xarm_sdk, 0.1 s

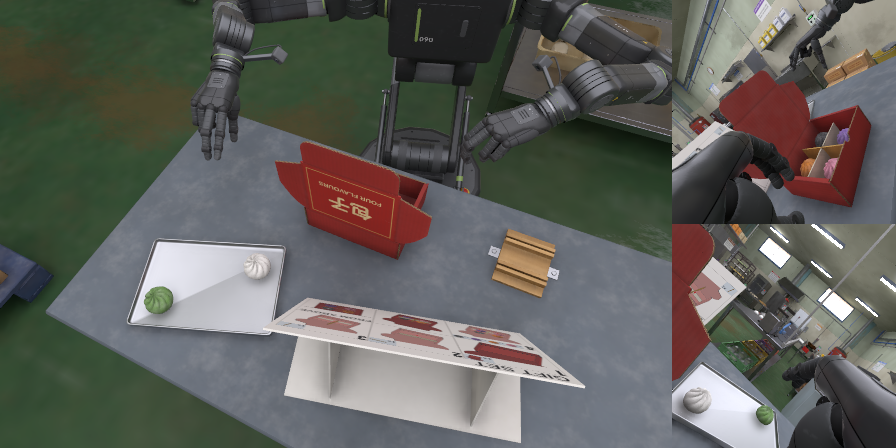R 609 -421 196, 54 -4 -84, 84 3 54, 96, tips 15 -12 123, 24 105 124, 6 105 126, -10 40 66, -21 39 59. L 546 77 162, 19 -38 -91, -40 81 -42, 31, tips 15 -24 124, 23 -69 125, 6 -70 125, -10 -40 66, -22 -39 59. Base. Camera 1151 -68 857, -50 -13 -85, -17 98 -5
right.set_servo_cartesian([609.5, -421.0, 195.9, 147.3, 2.9, 90.0])
right.set_gripper_position(850)
right.move_thumb(14.6, -12.1, 123.0)
right.move_index(24.1, 105.2, 124.5)
right.move_middle(6.3, 105.4, 125.5)
right.move_ring(-9.9, 40.1, 66.0)
right.move_little(-21.1, 39.5, 59.1)
left.set_servo_cartesian([545.9, 77.0, 162.3, -155.1, 0.1, -153.8])
left.set_gripper_position(271)
left.move_thumb(14.8, -23.9, 124.4)
left.move_index(23.3, -69.4, 125.3)
left.move_middle(6.1, -69.5, 125.1)
left.move_ring(-10.0, -40.2, 66.2)
left.move_little(-21.6, -38.8, 59.5)
base.move(0.0, 0.0, 0.0)

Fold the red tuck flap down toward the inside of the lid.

right.set_servo_cartesian([616.8, -411.8, 196.4, 147.4, 2.9, 90.0])
right.set_gripper_position(781)
right.move_thumb(14.6, -4.1, 125.0)
right.move_index(24.1, 96.2, 125.5)
right.move_middle(6.3, 94.4, 125.5)
right.move_ring(-9.9, 40.0, 65.9)
right.move_little(-20.8, 39.5, 59.1)
left.set_servo_cartesian([549.9, 70.7, 166.5, -153.6, 0.4, -152.3])
left.set_gripper_position(387)
left.move_thumb(14.8, -15.9, 124.4)
left.move_index(23.3, -78.4, 125.3)
left.move_middle(6.1, -78.5, 125.1)
left.move_ring(-10.1, -40.2, 66.3)
left.move_little(-21.3, -38.8, 59.5)
